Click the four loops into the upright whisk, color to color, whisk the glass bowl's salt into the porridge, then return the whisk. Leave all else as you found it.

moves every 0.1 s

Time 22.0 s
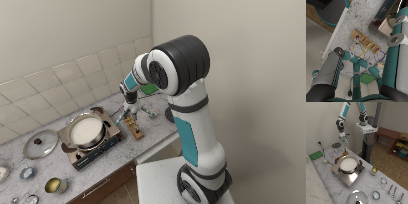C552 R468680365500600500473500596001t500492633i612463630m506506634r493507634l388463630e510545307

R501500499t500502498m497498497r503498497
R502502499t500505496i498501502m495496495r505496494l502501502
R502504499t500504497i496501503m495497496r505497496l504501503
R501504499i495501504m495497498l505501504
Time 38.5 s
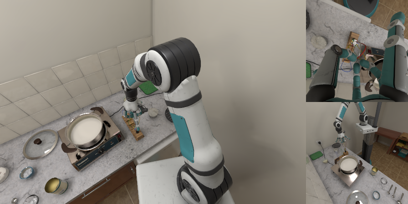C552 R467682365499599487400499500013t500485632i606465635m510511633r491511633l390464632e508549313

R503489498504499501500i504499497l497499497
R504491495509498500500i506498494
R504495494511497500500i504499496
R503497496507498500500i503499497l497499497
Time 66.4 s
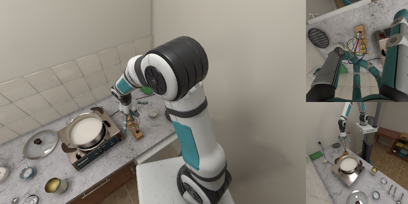C552 R465677365508599512417500556003t500491633i610464632m507508633r493507633l393465634e508543303

R501501499501499499500
R500504499
R500504499
R502503499500500501500
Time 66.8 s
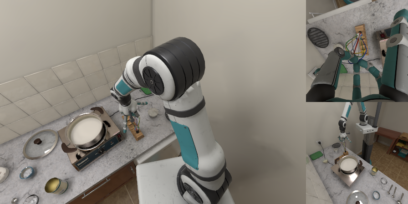C552 R464679365509599513417500555003t500491633i610464632m507508633r493507633l393465634e507544304

R505502497501500502500
R507501495503500504500
R507500495503500504500
R506500495503500504500
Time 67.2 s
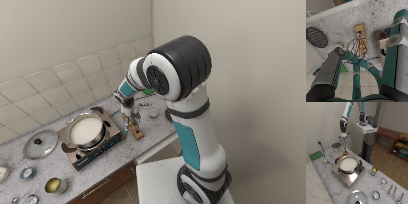C552 R466680364504599515417495555003t500491633i610464632m507508633r493507633l393465634e509543302

R504502497
R502503499
hold
hold
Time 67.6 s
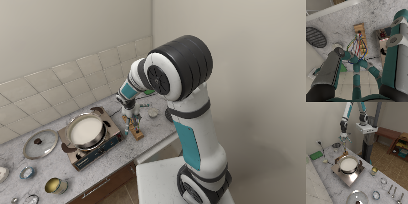C552 R466681364502599517417493555003t500492632i610464632m507508633r493507633l393465634e509542302

hold
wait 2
Rt500501500m498499499r501500499l498499498
Rt500501500m499500500l499500499
Rt500499500m500501500r500501500l499500500
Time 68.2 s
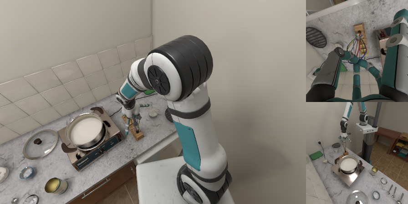C552 R466681364502599517417493555003t500492633i610464632m507508634r493508633l393465635e509542302

Rm501501500
Rt500498500r500501500
Rm501501500r499501500l499500500
Rt500496500m502503500r498502500l499500500
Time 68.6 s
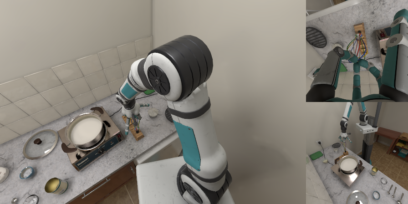C552 R466681364502599517417493555006t500490633i610464632m508509634r493509633l393465634e509542302

Rt500496500i501499499m501503499r499503499l498499498
Ri502499498l497498497
Rl496498496
R502498499
